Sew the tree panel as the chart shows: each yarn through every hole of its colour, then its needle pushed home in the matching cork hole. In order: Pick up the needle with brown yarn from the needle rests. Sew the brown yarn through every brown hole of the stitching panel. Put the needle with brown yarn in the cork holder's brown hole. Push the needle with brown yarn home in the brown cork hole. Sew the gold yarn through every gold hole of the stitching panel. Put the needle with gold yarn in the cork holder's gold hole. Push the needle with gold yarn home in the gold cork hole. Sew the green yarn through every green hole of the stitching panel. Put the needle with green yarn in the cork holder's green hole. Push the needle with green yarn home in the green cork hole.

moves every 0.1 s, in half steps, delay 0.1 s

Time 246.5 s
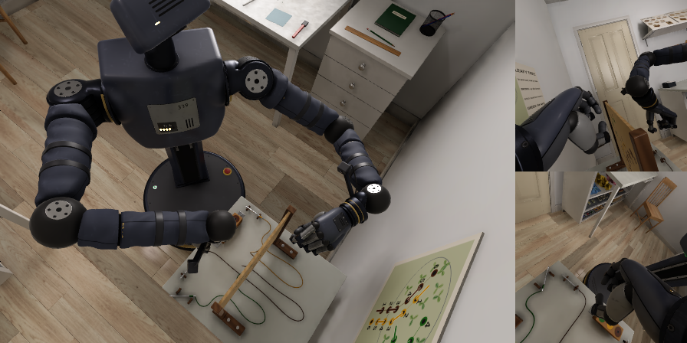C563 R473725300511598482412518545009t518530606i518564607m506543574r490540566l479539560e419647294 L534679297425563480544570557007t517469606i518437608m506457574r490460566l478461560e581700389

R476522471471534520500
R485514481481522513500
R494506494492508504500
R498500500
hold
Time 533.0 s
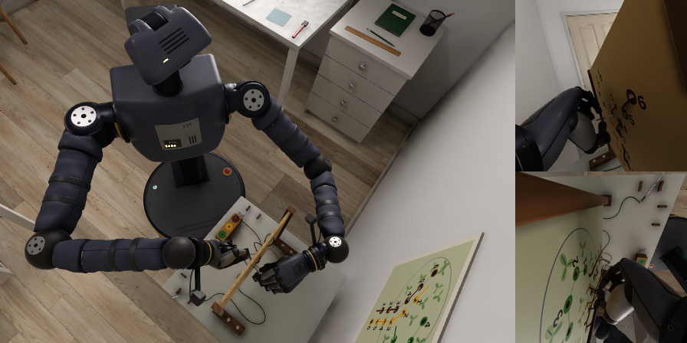C563 R511713293595521525480598494000t517537606i519551608m506544565r490543557l478541552e393691291 L516714280422562491548570553008t517469606i519437608m506456573r490460565l479461558e570728369

Lr500500501
Ll500500501
hold
hold
hold
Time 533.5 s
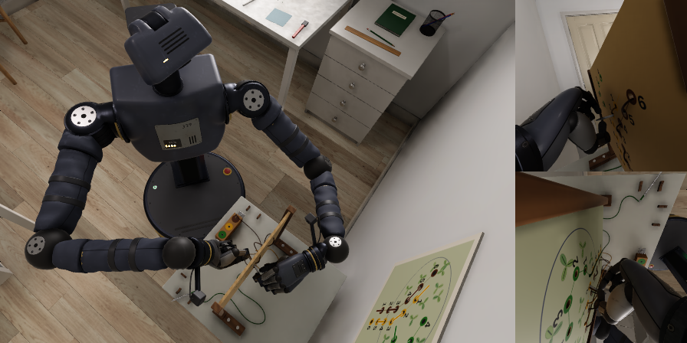C563 R511713293595521525480598494000t517537606i519551608m506544565r490543557l478541552e393691291 L516714280422562491548570553008t517469606i518437607m506457574r490460566l479461560e570728369

hold
hold
hold
hold
hold
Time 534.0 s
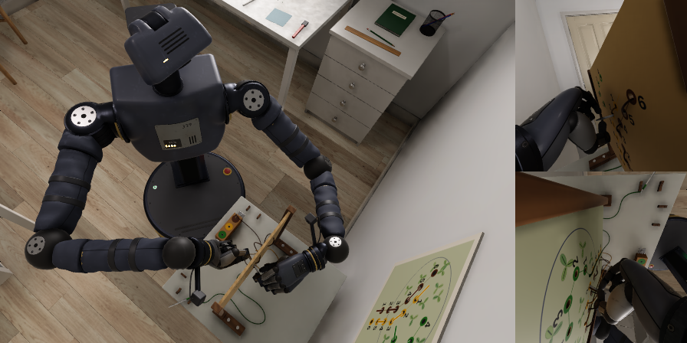C563 R511713293595521525480598494000t517537606i519551608m506544565r490543557l478541552e393691291 L516714280422562491548570553008t517469606i518437607m506457574r490460566l479461560e570728369

hold
hold
R485498517500496502500
R470496534502492502500 L502498502
R462494544502494502500e466490504 L508490502
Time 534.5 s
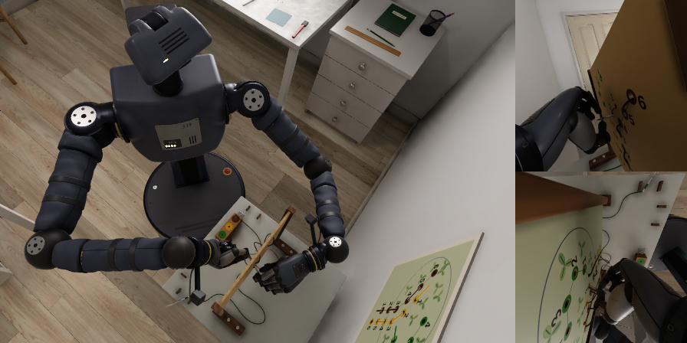C563 R510713295594521526480598494000t517537606i519551608m506544565r490543557l478541552e392691291 L516714280422562491548570553008t517469606i518437607m506457574r490460566l479461560e570728369

R462496546 L514488501500502500500
R466502540500498500500 L514498495500506500500
R471512526 L505514490500510500500
R478528501 L493528484500514500500
R487538483 L485538481500516500500
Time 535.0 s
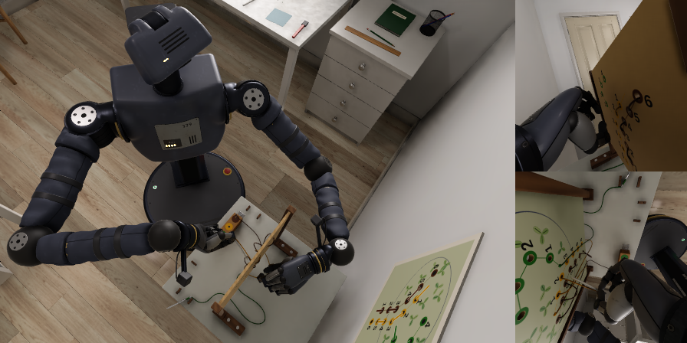C563 R501713305593522529479598494000t517537606i519551608m506544565r490543557l478541552e383690292 L519714280421561494550570551008t517469606i518437607m506457574r490460566l479461560e569727367

R501528474 L477534487
R511512477 L474526495
R509502489 L482514503
L494504502
hold
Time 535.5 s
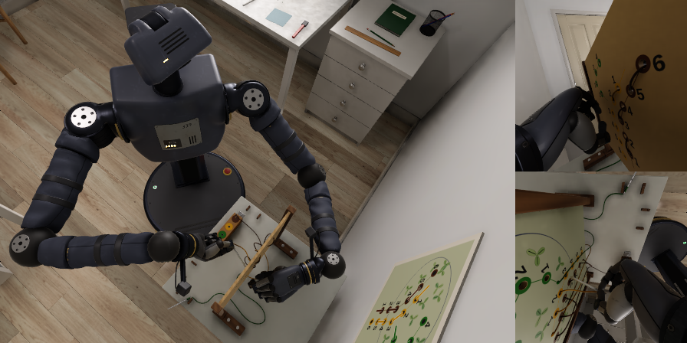C563 R501719300593522530479598494000t517537606i519551608m506544565r490543557l478541552e383694293 L514722277421561499554570547008t517469606i518437607m506457574r490460566l479461560e564729362

hold
hold
hold
hold
hold
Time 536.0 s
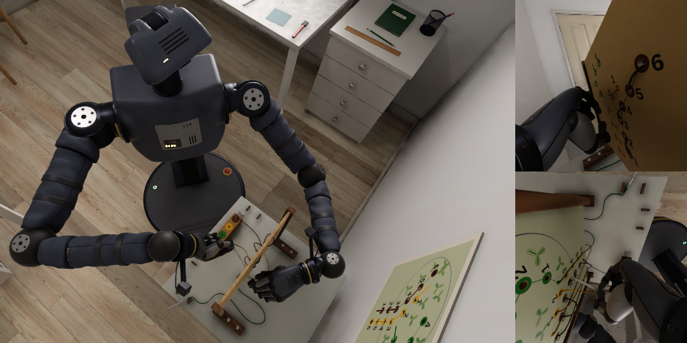C563 R501719300593522529479598494000t517537606i519551608m506544565r490543557l478541552e383694293 L514722277421561499554570547008t517469606i518437607m506457574r490460566l479461560e564729362

hold
hold
hold
hold
hold
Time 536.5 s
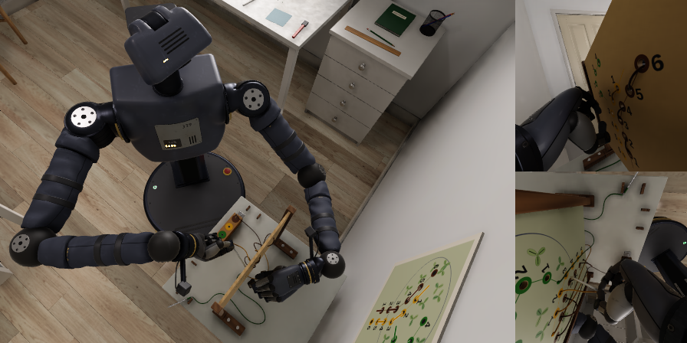C563 R501719300593522529479598494000t517537606i519551608m506544565r490543557l478541552e383694293 L514722277421561499554570547008t517469606i518437607m506457574r490460566l479461560e564729362

hold
L500500500500502500500
R504498498
R506498496 L498498500500504502500
R506498494
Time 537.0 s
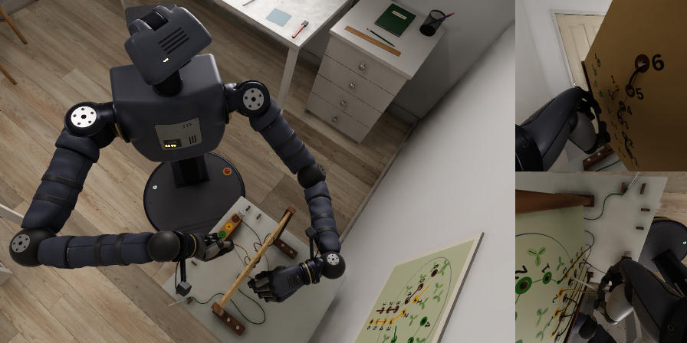C563 R501719300593522529479598494000t517537606i519551608m506544565r490543557l478541552e383694293 L514722277421561500554570547008t517469606i518437607m506457574r490460566l479461560e564729362

R504500494
R504500494
R504500492
R505500490
R509502485
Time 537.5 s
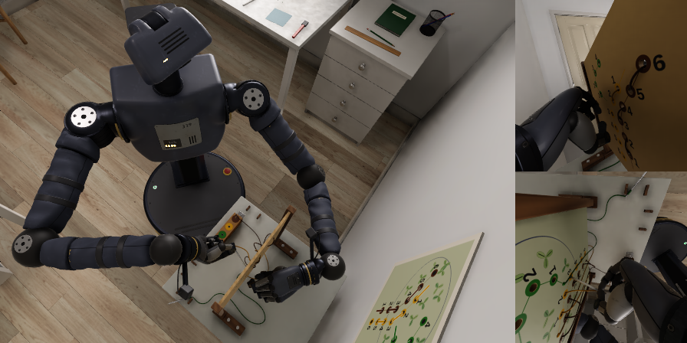C563 R502719298593522529479598494000t517537606i519551608m506544565r490543557l478541552e384694292 L513721277421561501554570546008t517469606i518437607m506457574r490460566l479461560e564729361

R515504479
R519504473
R522502469
R520502471
R511502483
